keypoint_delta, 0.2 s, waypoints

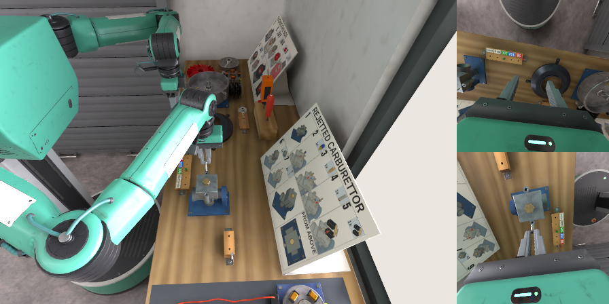R -72 572 475, 1 100 0, -100 1 -4, 8. L -186 530 696, 0 100 0, -3 0 100, 59. Base. Camera 764, 0 75 66, 100 0 0

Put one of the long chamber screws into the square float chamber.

R501516498495500501504500501 L500500501500501498501500498 B500500500
